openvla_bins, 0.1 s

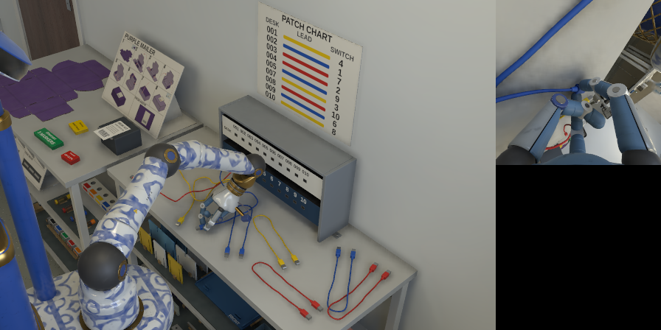R -133 190 1898, -60 75 29, -72 -35 -60, 19, tips 0 27 99, 12 3 143, -12 3 143. Base. Camera 1291, 0 -80 -59

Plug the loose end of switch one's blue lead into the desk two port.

128 121 123 128 130 130 8 128 128 128 128 128 128 128 128 128 128 128 128
